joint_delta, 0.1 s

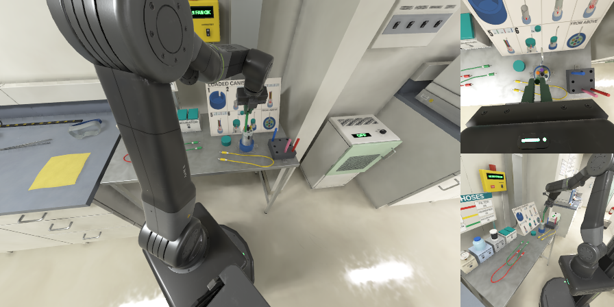R joints 66 24 81 12 58 -34, 249 -495 258, 27 -20 -94, -60 -80 0, 10. Torso joints 478. Base. Camera -115 -53 664, 46 -43 -78, -68 -73 0

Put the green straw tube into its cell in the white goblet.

R501524531508446486490 B500500500
